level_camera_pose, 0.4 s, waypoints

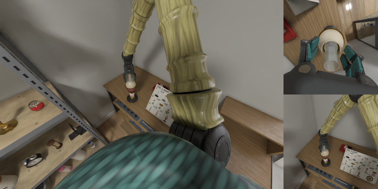R -109 586 683, -1 100 0, -99 -1 -17, 76. Base. Head -39 50. Camera 877, 0 76 65, 100 0 0
R473647421499600500401499483076 B500500500 E500500

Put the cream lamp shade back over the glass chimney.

R473641421
